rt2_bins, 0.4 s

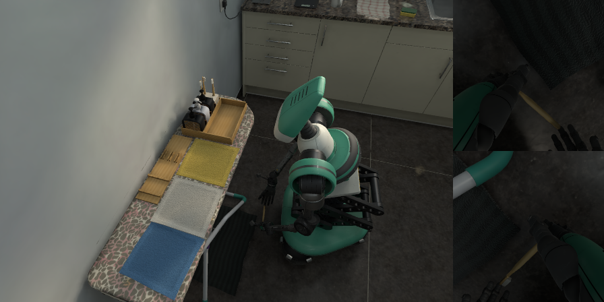R 346 -54 149, 4 94 -33, 13 -33 -93, 30, tips 56 104 74, 27 144 97, 4 154 101, -18 145 97, -40 123 85. L 338 34 152, 5 -95 -30, -14 -31 94, 29, tips 55 -104 75, 26 -140 101, 4 -155 99, -17 -142 101, -40 -123 85. Base. Camera 317 958 1903, 17 -62 -76, -98 -21 -5

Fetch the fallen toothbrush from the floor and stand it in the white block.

0 128 128 128 128 128 128 184 128 128 128 128 128 128 128 128 129 128 128 128 128 128 128 128 127 128 127 128 128 185 128 128 128 128 128 128 128 129 129 128 127 127 128 128 128 99 125 125
